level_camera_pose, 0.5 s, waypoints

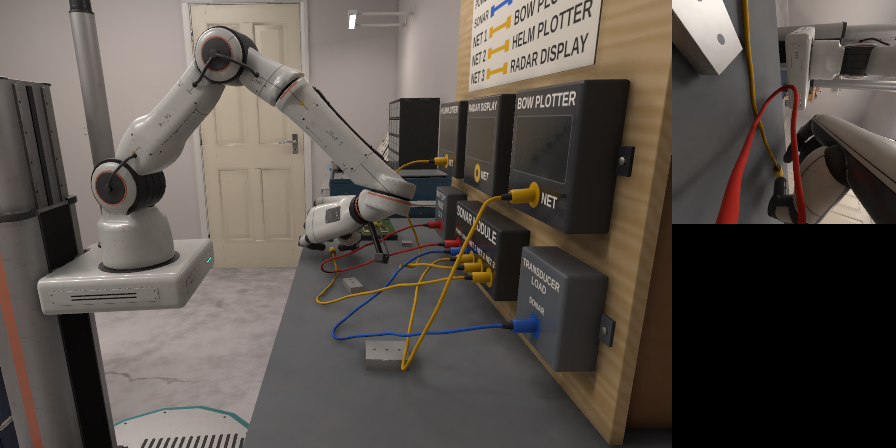R -12 308 1029, 7 59 81, -100 0 9, 14, tips 25 41 155, 25 92 157, 9 61 105, -14 57 94, -31 55 84. Base. Camera 1175, 0 23 97, 100 1 0
R497577507507559581400500509014t500500500i500500500m500500500r500500500l500500500 B500500500

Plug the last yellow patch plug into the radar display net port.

R497580508507559581400500509013t500501500i500498500
